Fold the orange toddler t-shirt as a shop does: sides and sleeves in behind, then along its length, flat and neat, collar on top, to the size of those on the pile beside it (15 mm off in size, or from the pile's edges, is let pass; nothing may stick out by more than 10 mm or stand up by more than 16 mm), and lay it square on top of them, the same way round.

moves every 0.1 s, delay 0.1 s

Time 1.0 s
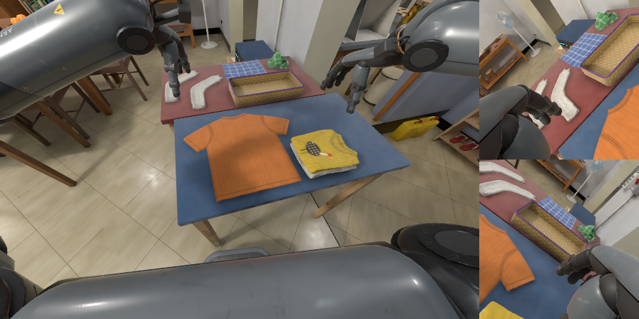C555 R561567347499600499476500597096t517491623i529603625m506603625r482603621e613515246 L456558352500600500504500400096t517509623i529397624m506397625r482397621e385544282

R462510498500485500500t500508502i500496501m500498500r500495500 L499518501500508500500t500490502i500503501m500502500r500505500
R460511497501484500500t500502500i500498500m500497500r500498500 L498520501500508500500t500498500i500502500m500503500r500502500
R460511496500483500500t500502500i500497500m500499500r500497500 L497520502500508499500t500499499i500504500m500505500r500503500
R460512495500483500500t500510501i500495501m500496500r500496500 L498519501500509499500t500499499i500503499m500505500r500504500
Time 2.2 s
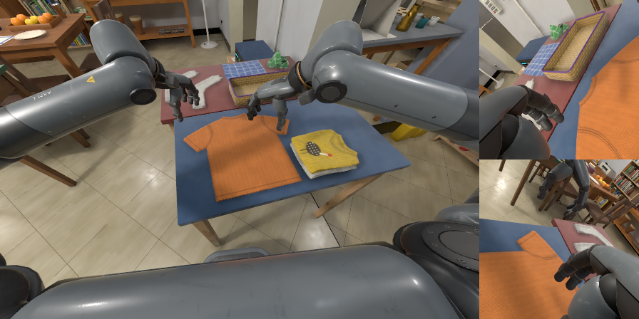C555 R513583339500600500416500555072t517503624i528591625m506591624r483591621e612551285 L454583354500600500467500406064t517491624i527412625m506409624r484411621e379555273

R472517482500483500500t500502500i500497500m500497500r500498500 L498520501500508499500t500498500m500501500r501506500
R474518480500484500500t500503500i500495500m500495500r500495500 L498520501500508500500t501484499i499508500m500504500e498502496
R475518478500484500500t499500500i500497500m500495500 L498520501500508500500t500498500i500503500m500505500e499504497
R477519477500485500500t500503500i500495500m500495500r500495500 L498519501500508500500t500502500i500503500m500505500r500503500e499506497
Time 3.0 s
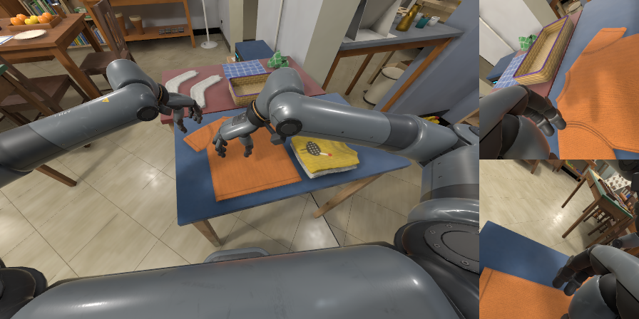C555 R490600319501600500400501506051t517512624i526579625m506580625r485579621e599567298 L452601356500600500443500418038t517476623i526424624m506419625r485422621e378561269

R485518475500487500500t500504500i500496500m500495500 L498516501500507500500i500501500m500505500r500503500
R487516478500489500500t500504500i500496500m500496500r500497500 L498515501500506500500t500501500m500505500r500504500
R489514481500490500500t500504500m500497500r500498500 L499513501500505500500t500492499i500504500m500501500r500503500
R492511484500492500500t500504500i500497500r500498500 L500509501500504500500t501482496i499509498m500503499r500502500
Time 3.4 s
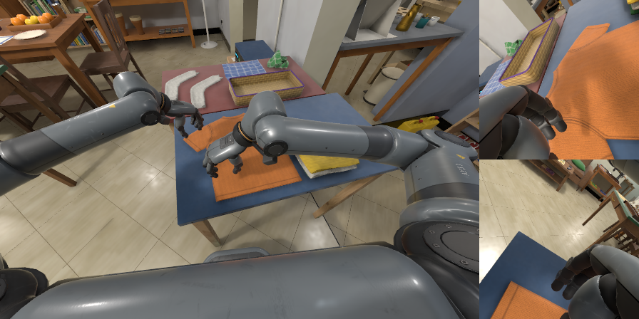C555 R485607309500600500401500489042t517516624i526575625m506575625r485575621e595571300 L451607356500600500436500423040t517481623i526425625m506424625r485425621e378563269

R494508487500494500500t501514497i499492498m500496499r500498500 L500507500500504500500t500497500i500502500m500502500
R495506491499496500500t500502500i500499500m500499500 L499505500t500506501i500498500
R497504495500497500500 L499504500500501500500t499510502i500496501
R498502498
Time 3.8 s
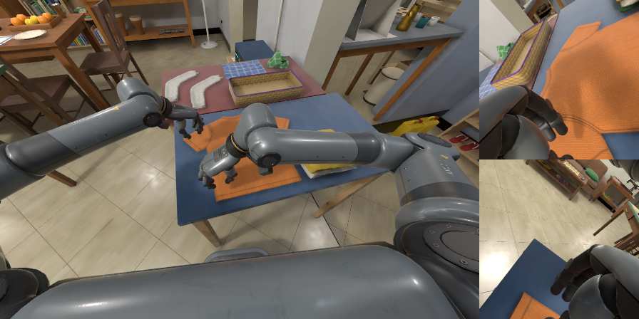C555 R482611304500600500402500480028t518526623i526569624m506572624r485573621e592574301 L451611356500600500432500427030t517474623i526429624m506426624r485426621e378564269

hold
hold
Lm500501500r500501500
R500501499 L500501500
R500503499 L499503500t500499500m500500501
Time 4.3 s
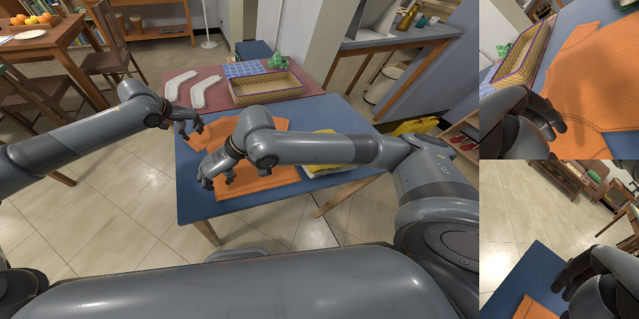C555 R481611303500600501402500478035t517521624i526572625m506573624r485573621e592574301 L451611356500600500431500427036t517479624i526427625m506427624r485427621e378564269

R500506499499499500500 L499506501i500501500m500501500
R500508500t500501500r500499500 L499507501i500499500r500501500
R499508500500499500500i500499500m500499500 L499508501500501500500i500501500
R499509499m500500501r500499500 L499509501i500499500
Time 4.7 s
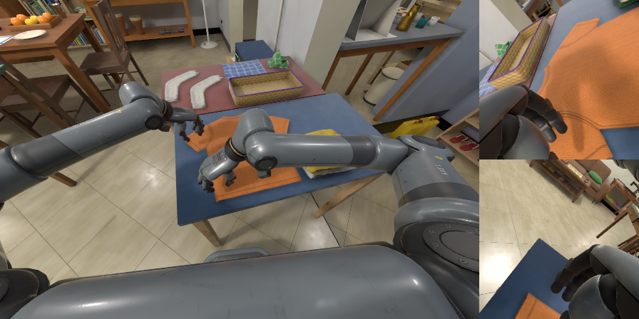C555 R481614303500600500403500477035t517521624i526572625m506573624r485572621e592575301 L450614357500600500431500427035t517479624i526427625m506428625r485428621e378565269

R500509499500499500500m500499500r500499500 L499510501t500495500i500503500m500501500
R500509500t500501500 L498509501t500499500i500502500r500501500
R499509500500499500500m500498500 L498508501t500495499i500503500m500502500
R499509499m500499500 L499508501t500501500i500501500m500501500
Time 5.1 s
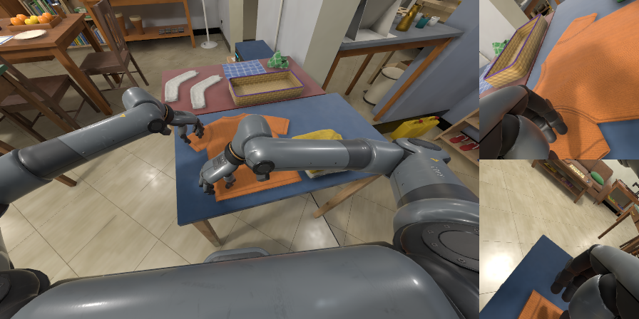C555 R481619303500600500403500476033t517522624i526571625m506571625r485571621e591577300 L450618357500600500431500428030t517476623i526430625m506429625r485429621e379567269

R500506499 L499507501i500499500
R500504500 L499504501i500499500m500499500
hold
Lt500501500
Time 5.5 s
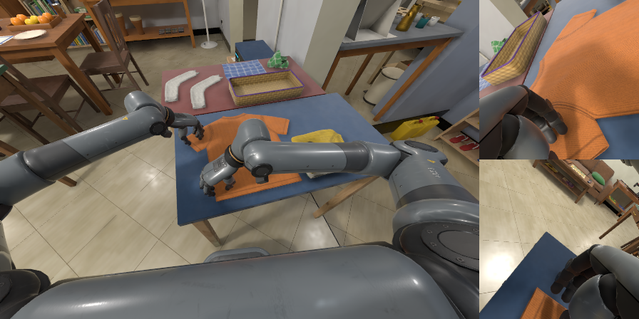C555 R481621303500600500403500476032t517522624i526571625m506571625r485571621e591578300 L449620358500600500431500428031t517476623i526429625m506429625r485429621e379568269

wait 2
R500500499 L500501500
R500502499 L501502500
R500503500 L501503500
R500503500 L501503501
R500503500 L501503501
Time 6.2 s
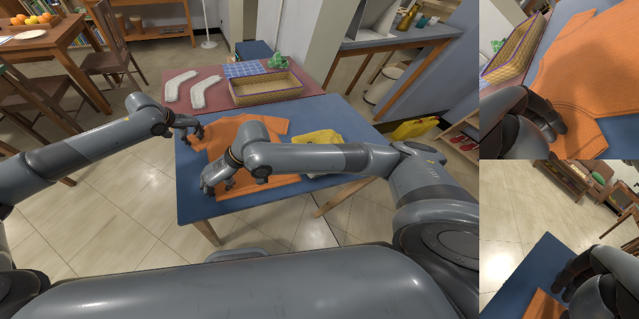C555 R481621302500600500403500476032t517522624i526571625m506571625r485571621e591579300 L450621358500600500431500428032t517477623i526429625m506429625r485429621e379569269

R500503500 L501503500
R500503500 L500503499
R500503500 L500503499
R500503500 L500503500
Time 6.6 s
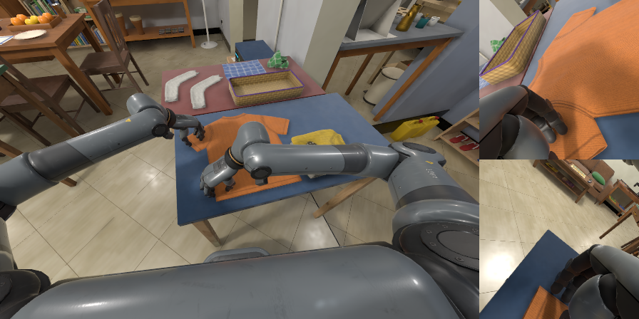C555 R480623302500600500403500476032t517522624i526571625m506571625r485571621e591579300 L450622358500600500431500428032t517477623i526429624m506429624r485429621e380569269

R500504500 L500504500500500500500
hold
hold
hold
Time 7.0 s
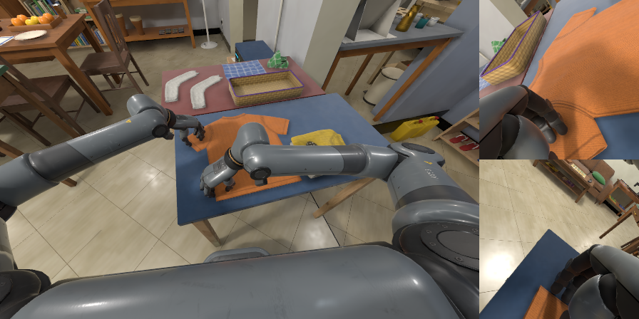C555 R480623303500600500403500476033t517522624i526571625m506571625r485571621e591580300 L450622358500600501431501428031t517477623i526430624m506429624r485429621e379570270

Rt500501499 Li500499501
hold
Lm500499501
R501502501t500502500i500499500m500499500r500495500 Lt500496500i500502500m500500501r500504500
R502502501t501508499i500496499m500497499r501494500 L500504500t501489498i500506499m500503500r501506500
R502503501t501513498i499493499m500496499 L501504501499500500500t502482496i499510498m500505499
Rt501519496i499490498m500495499 Lt502482495i499511497m500506498r500505500
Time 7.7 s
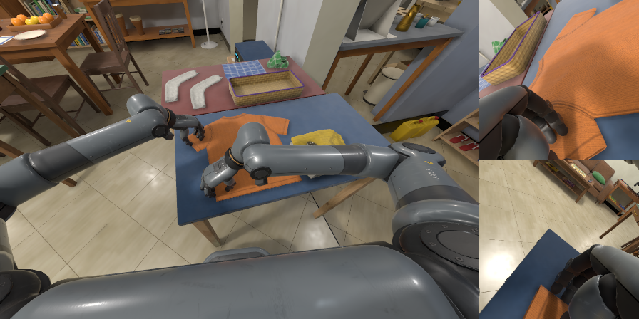C555 R481623303500600500403500476027t517525623i526569624m506569624r486567621e591579299 L450622359500600501431501428022t517471623i525433624m506431624r486433621e380570270

R501502500t501516496i499491498m500495499r500498500 L500503500t501487496i499509497m500505498
R502502500t501511497i499493498m500495499r500497500 L500503500m500504499r500504500
R502502500t501507498i500495499m500495499r500496500 L500502501t500496499i500504499m500503500
R502502501i500496499m500496499r500496500 L501503501r500502500
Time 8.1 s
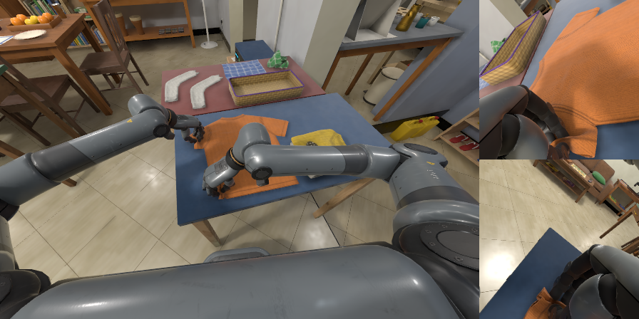C555 R481624303500600500403500476005t518541619i525560622m506564623r486564621e592579299 L451623359500600500431501428002t518458619i525441622m506437622r486438621e380570270

R502502501t501505499i500495499m500496500r500497500 L501503501t500495499i500505500m500502501r500502500
R502503501m500497500r500497500 L500503501m500502500r500502500
R502503501t500505499i499494499m500497500r500497500 L501504502t501494498i500505499m500502500r500502500
R503503501t500506498i499493498m500496499r500497500 L501504502t501492498i500506499m500503500r500503500
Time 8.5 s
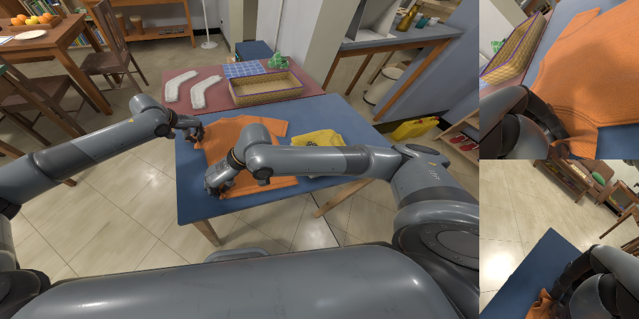C555 R482624303500600500403500476000t518543619i525559623m506560623r486560621e593579299 L451623359500600501431501428000t518458620i524443623m506440623r486440621e380570271

R503504502 Li500506498
R503504502t501507498i499492498m500496499r500498500 L501504502t501491497m500502500r500502500
R503503502 L501504502t501490497i499507498m500503500r500502500
R503503502 L501504502r500502500
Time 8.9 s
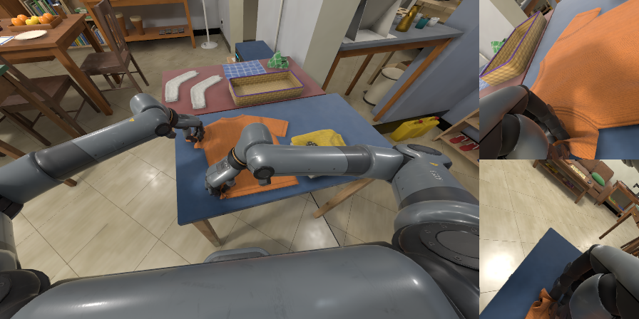C555 R482624303499600500403499476000t518543620i525559623m506559623r487557621e593579299 L451623360501600501431501428000t518458621i524443623m506442623r487443621e381571271

R503504502t501508497i499491497m500496499r500498500 Li499508498
Lt501489496i499509497m500503499r500502500
L500504501
R502503501t501509497i499490497m500496498 Lt502488495
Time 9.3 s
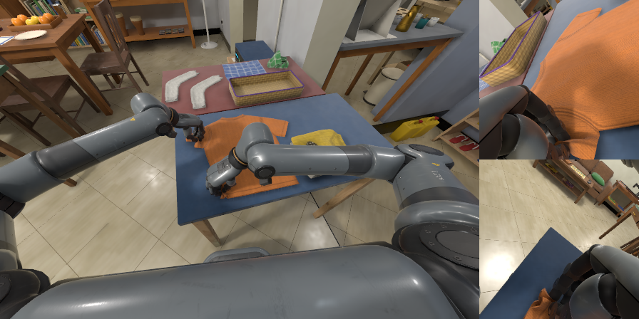C555 R483623303499600500403499476000t518543620i525559624m506558624r487555621e594579298 L452623360501600500431501428000t517458621i524444624m506444623r487446621e381571272

Lr500501500
Rm500495498
Rt501510496i499490497r500499500
hold
hold
Rr500499500
Ri499489496m500495498
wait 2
L500503501
R502503501499499500500 L501501501499501501500
R502501502499499501500 L501499501499503502500
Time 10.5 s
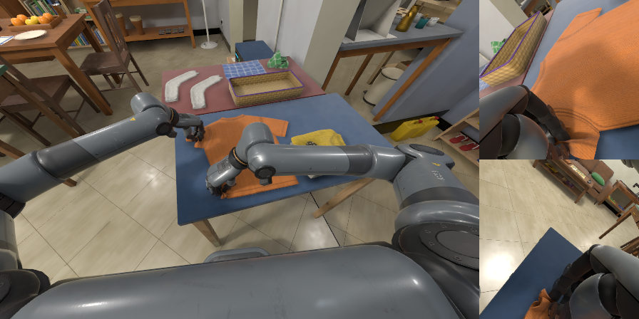C555 R483623303499600500403499476000t518543621i525559624m506557624r487553621e594579298 L452622360500600500431501428000t517458621i524444624m506444623r487447621e381571272

R502500502500500501500 L502496501498503502500i499509497
R502498501500500502500 L503491501498504502500
R502497500499500503500 L504488502498505503500
R502496500499500503500 L506486502497507504500m500503499
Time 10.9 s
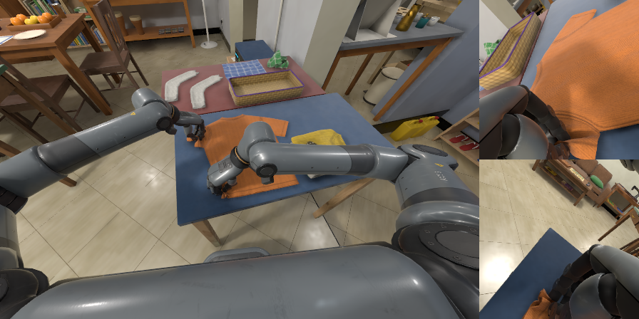C555 R483623303497600499403497475000t518543621i525558624m506557624r487553621e595578297 L453620360498600498428497431000t517458621i524444624m506444623r487447621e382569274

R503494500499500504500 L509485502496508504500
R504494501499500504500 L510485503496508504500r500501500
R504495501499500504500 L511486503497508505500t502487495
R503495501499500505500 L512486503497508505500
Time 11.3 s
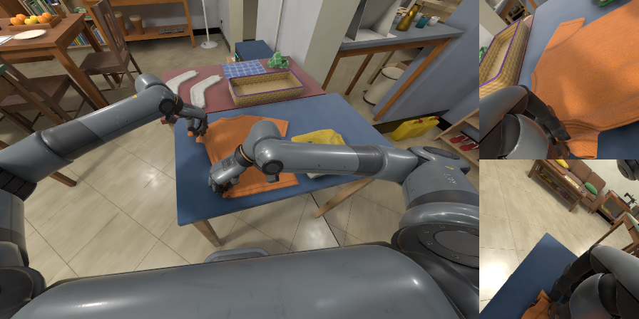C555 R485621303492600497404491475000t518543621i525558624m506557624r487553621e598577295 L456614361492599493421489440000t517458621i524444624m506445623r487447621e386566280

R504496501499500504500 L514487503497508505500i499510496
R504495501499500504500 L515489504497508505500
R505496501499500504500 L516490504497508505500
R505497501499500505500 L517491504497508505500
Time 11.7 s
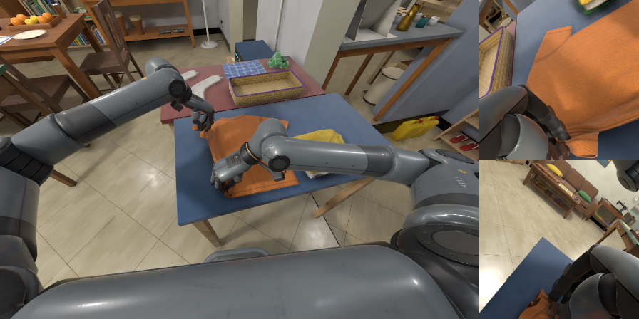C555 R486618304485599496404485475000t518543621i525558624m506557624r487553621e601576292 L461609362483598490415480451000t517458621i524444624m506444623r487448621e392563288

R505497501499500505500 L517492504498508505500
R505497501498500504500 L518494504498508505500
R505498501498500504500 L518496504498508505500
R506499501499500504500 L518498504498508505500
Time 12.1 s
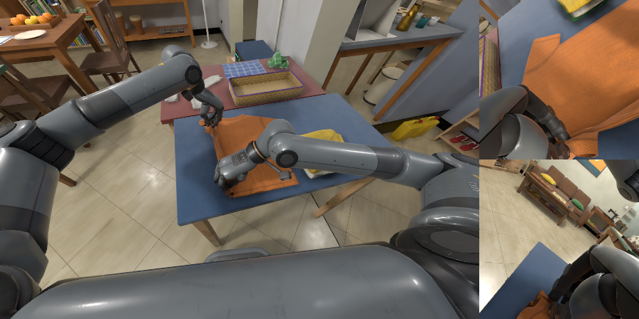C555 R488617304479598494405478476000t518543621i525558624m506556624r487553621e604575289 L468605364474596489412472462000t517458621i524444624m506444623r487448621e401561295

R506499501499500504500t501511496 L518498504498508506500
R505499501499499504500 L518500504499507506500
R505500501499500504500 L518501504499507505500
R504500501499500504500m500496499r500499500 L515503503499507504500
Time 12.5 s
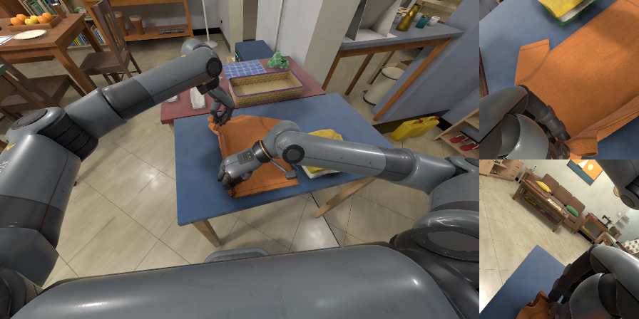C555 R490616305473596492407472476000t518543621i525558624m506556623r487553621e607575285 L476605366465593490411464474000t517458621i524444624m506444623r487448621e412558301

R504501501499500503500 L513503502500506504500
R503501501499500502500 L510503502500505503500
R502501500499500502500i499489496 L508502502500504502500
L505502501500503502500
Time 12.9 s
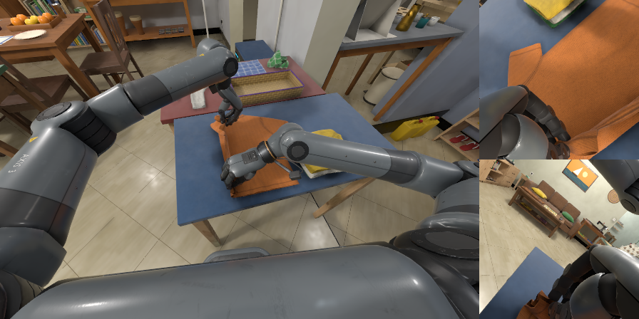C555 R491616305468594491409467477000t518543621i525558624m506554623r487552621e609575283 L482606367459591492411458482000t517458621i524444624m506444623r487448621e420558304

R501500500500500501500t501511496 L503501500
hold
Rr500499500 L500500500
Ri499488496m500497499
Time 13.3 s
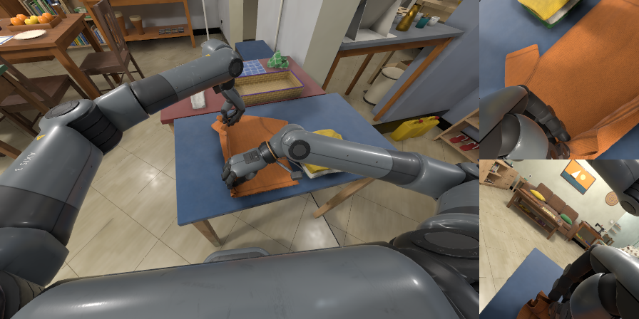C555 R492617305466594491409465477000t518544621i525558624m506554623r487552621e609575282 L483606368457590493411457485000t517458621i524444624m506444623r487448621e422557305

Rt501511495
hold
R500500500t502512495i499488496
L501500500499501501500
R501500500500500501500t502512495r500499500 L503501500
R502501500500500502500m500497499 L505503500500503502500
R502502500499500502500 L507504501500504503500
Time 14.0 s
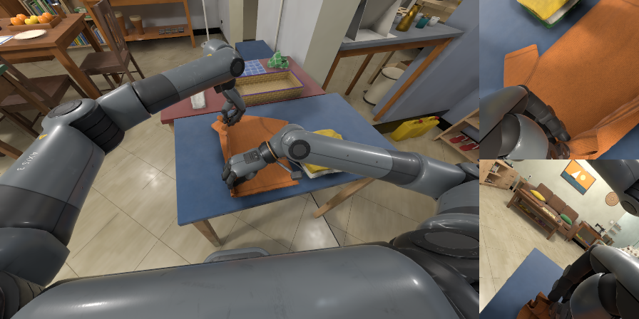C555 R492617305466594491409465477000t517543621i524557625m506553623r487551621e610575281 L484607368456590493411456486000t517458621i524444624m506444623r487448621e423557305

R503501500499500503500 L509505501500505504500e515495504
R503501501499500504500 L510506501500506504500
R503502501499500504500 L510506501500506504500
R503502500499500504500 L510507501500506505500
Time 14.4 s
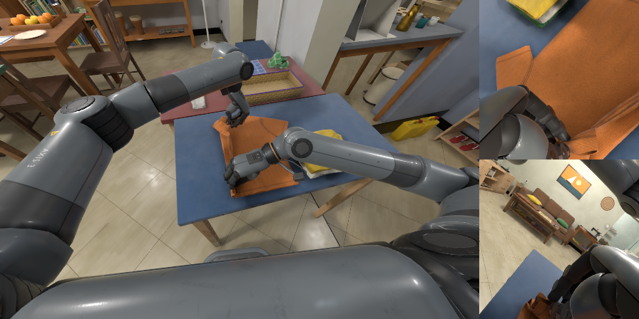C555 R493617306462592490411460477000t517543621i524557625m506553624r487550621e611576279 L487609368451587496413451493000t517458621i524444624m506444623r487448621e429556307

R503503500499500503500 L510507501500507505500
R503503500500500503500 L509508501500507504500
R502502500500500503500 L508508501500506504500
R502502500499500503500 L507509500500505504500
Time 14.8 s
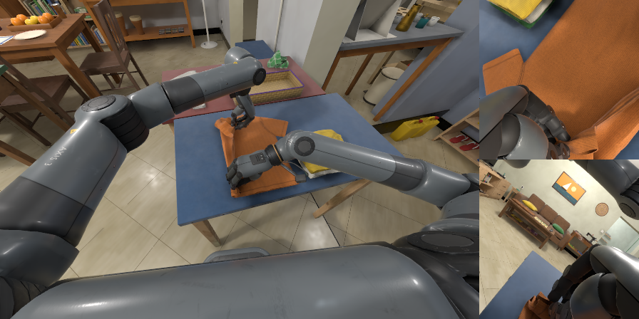C555 R494619306456589489413455478000t517543621i524557625m506553624r487550621e612577276 L491613369445583501417445502000t517458621i524444624m506444623r487448621e439557308

R502503500 L507510500500505504500
R502503501499500502500 L507510501500505503500
R501502501499500502500 L506508501501505503500
R501502500500500502500 L504507500501504502500
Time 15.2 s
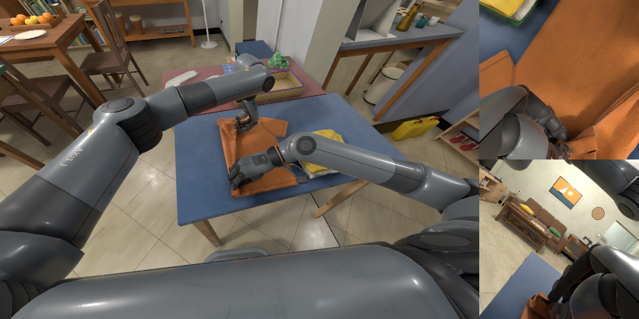C555 R495620306454588488415452478000t517543621i524557625m506553624r487550621e612579275 L494616370441580505420441508000t517458621i524444624m506444623r487448621e444558308

L503505500500502501500
R500501500500500501500 L502503500500501501500
R500501500
hold
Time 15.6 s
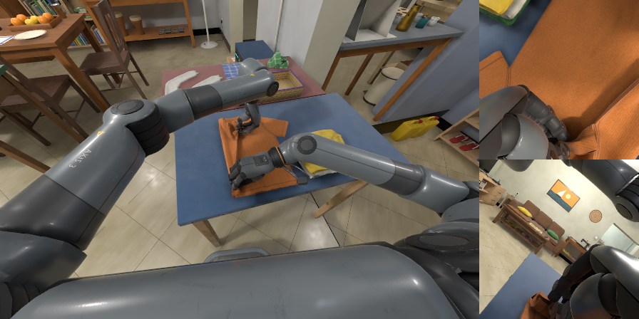C555 R495620306452587488416450478000t517543621i524557625m506553624r487550621e612580274 L495619370439579508422438510000t517458621i524444624m506444623r487448621e447558307

hold
L498500500
R500501500 L497501499
L497503499
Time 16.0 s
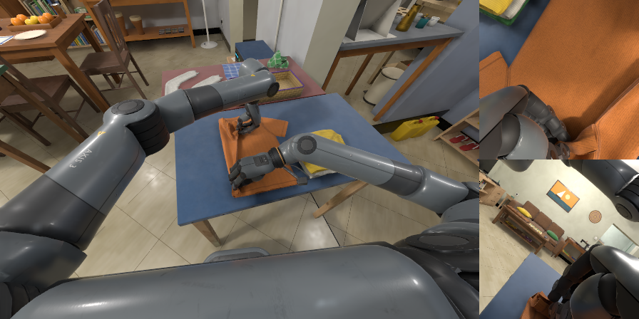C555 R495620306451587488416450479000t517543621i524557625m506553624r487550621e612580274 L495619370439579508422438511000t517458621i524444624m506444623r487448621e447558307

R500501499 L497503499
R500501499 L497503499
L497502500t502488496i499509497
R500501500t501508497i499491497m500499499r500502500 Lt502490496
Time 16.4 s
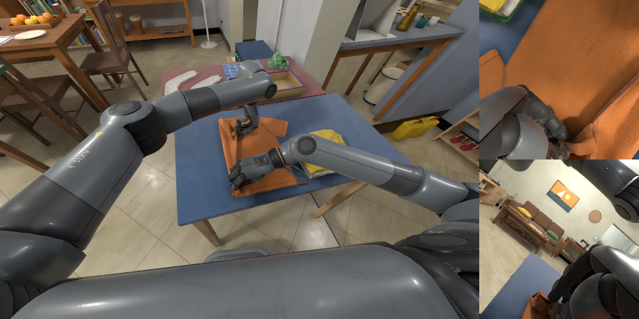C555 R495621306452587488416450479000t517543621i524557625m506553624r487550621e612580274 L494620369439579508422438511000t517458621i524444624m506444623r487448621e445559307

R500500500t500498501i500497499m500503501r499506500 Li499508497m500502499
R501499500t500492502i500502500m500506501r499508500 L501499500t501495498i500506498m500501500r500498500
Rt500491502m500506501r499507500 L501498500t500503501i500500499m500498501r500495500
R501499500t500489501i501506500m500507500r499507500 L501498500t500510502i501494500m500494501r499491500
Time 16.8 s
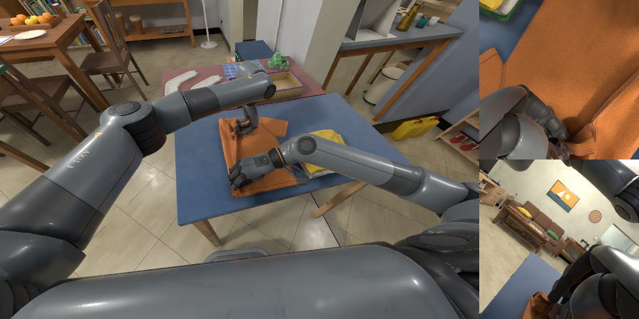C555 R495621306452587488416450479000t517541622i524557624m506556624r487556621e612580274 L494620370439579508422438510000t517458621i524444624m506444623r487447621e445559307

R501499500t500495501i500503500m500503500r500503500 L501498500t500509502i500496501m500496501r499494500
R501498500t500494500i500505500m500505500r500505500 Lt500511501i501492501m500493500r499492500
R501498500t500498500i500503500m500502500r500503500 L501499500t500504500i500497500m500497500r500497500
Rt500495500i501505500m500505500r499506500 L501498500t500506500i501494500m500494500r499494500
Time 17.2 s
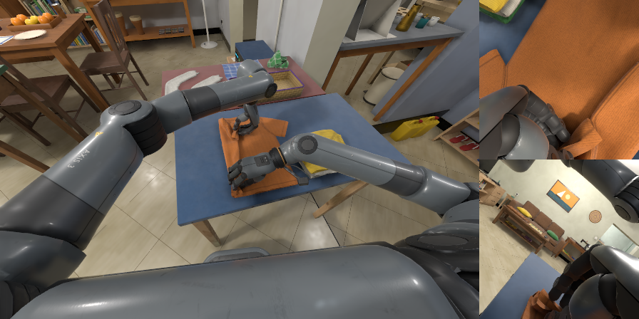C555 R496620306452587488416450479014t517531624i525562625m506562624r486562621e612579273 L494619370439579508422438510012t517467623i525439625m506439624r486439621e445559307

R501499501t500498500i500502500m500502500r500503500 L501498500t500502500i500498500m500498500r500498500
R501498501t500494500i501506500m500506500r500506500 L501498500t500506500i501494500m500494500r499494500
Rt500498500i500502500m500502500r500502500 Lt500503500i500498500m500498500r500497500
R501499500t500495500i500505500m500505500r500505500 L501499500t500506500i500495500m500495500r499494500
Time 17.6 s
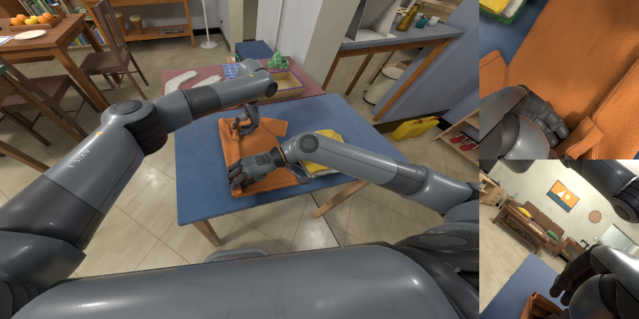C555 R496620306452587488416450479023t517527623i525567625m506567624r486567621e612579273 L495618370439579508422438510022t517472623i525434625m506434624r486434621e446559307

L501499500
hold
hold
hold
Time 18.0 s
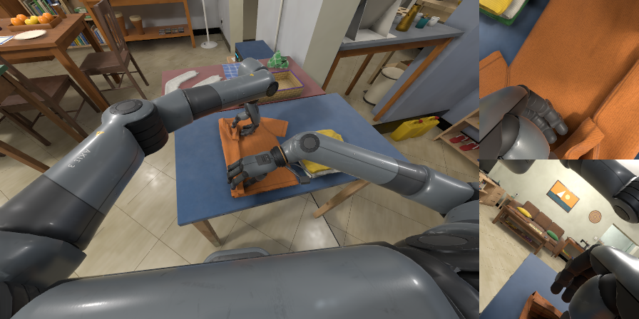C555 R496619306452587488416450479033t517522623i526571625m506571624r485572621e612579273 L495618370439579508422438511033t517478623i526429625m506429624r485428621e446558307

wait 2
R500499500500499499500 L499499500500500499500
R500499500500499497500t500499500i500501500m500501500 L498498500500500497500i500499500m500499500
R500499500500500495500e500491507 L497498501499500493500
R500498500501500493500t500498500m500501500r500501500e500488509 L496498502498500490500t500501500i500499500m500499500r500499500
R500498501502500491500t500499500 L496497502498500488500
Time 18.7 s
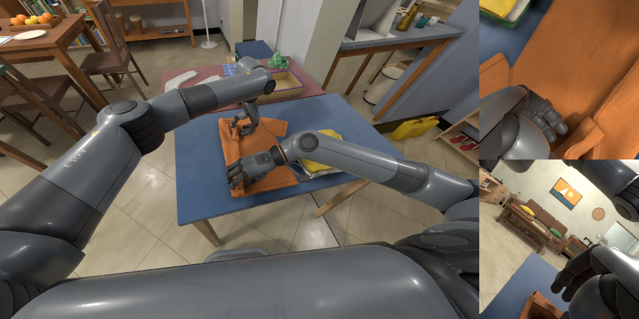C555 R497619306455588487414453478034t517522623i526572625m506572625r485572621e612577275 L494618370443582507419442511034t517478623i526428625m506428624r485428621e443559308

R500498501501500489500t500499500i500501500m500501500r500501500 L495496502498500486500t500502500i500499500m500499500r500499500
R500498501501499488500t500499500 L494496502498500484500t500501500
R500498500502499488500t500498500i500501500m500501500r500501500 L494497503498500483500t500501500i500499500m500498500r500499500
R500498500502500488500i500501500m500501500 L495498502498500483500t500501500i500499500m500499500
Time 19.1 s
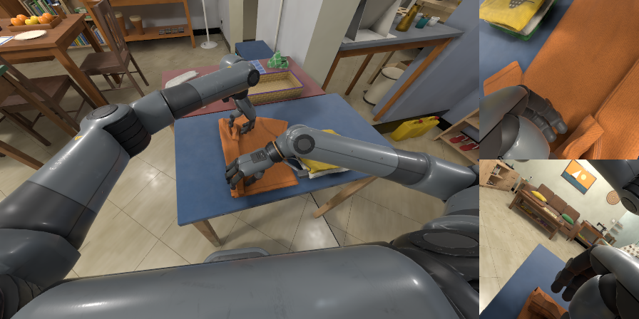C555 R497619307470595489408468476036t517521623i526573625m506573625r485573621e611573280 L493617371461592505409461512036t517480623i526427625m506427624r485427621e434561307

R500499501502500488500i500501500m500501500r500501500 L495499501497500483500i500499500m500499500r500499500
R500500501502499488500i500501500m500501500r500501500 L495500501497500484500t500501500i500499500e483508495
R500500500501500488500t500499500i500501500m500501500r500501500 L496502502498500485500t500501500i500499500m500499500r500499500
R499500500501500488500 L497503501498500486500
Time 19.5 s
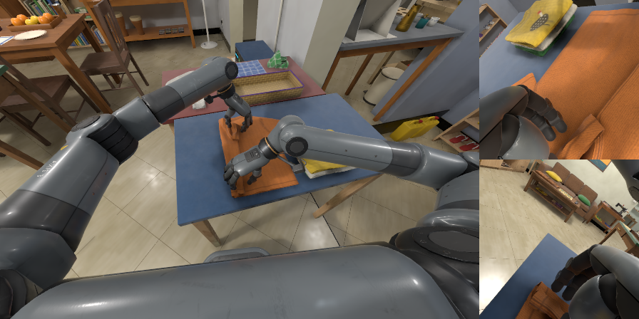C555 R498619307490599492404488475039t516519623i526574625m506574625r485574621e607570288 L492616372488599502402488513038t517480623i526426625m506426624r485426621e424566304

R499501500502500489500i500501500m500501500r500501500 L497505500498500487500t500502500i500499500m500499500r500499500
R500502500502500489500 L498506500498500487500t500501500
R500502500501500489500t500499500i500501500r500501500 L498506500498500487500t500501500i500499500m500499500r500499500
R500501501501500491500 L498506500498500489500
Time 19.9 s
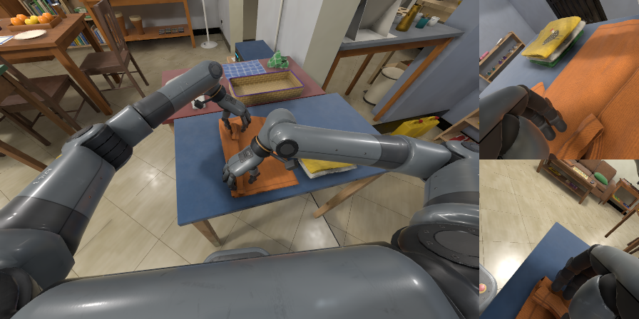C555 R499619307505600494403503475040t516519623i526575625m506575625r485575621e603570292 L491618372506600500401506514040t516482623i526425625m506425624r485425621e422571302

R500501500501500493500 L498505500499499492500
R500501499501500495500 L500503499499500494500
R500501500501500497500 L500501499499500496500
L501501500
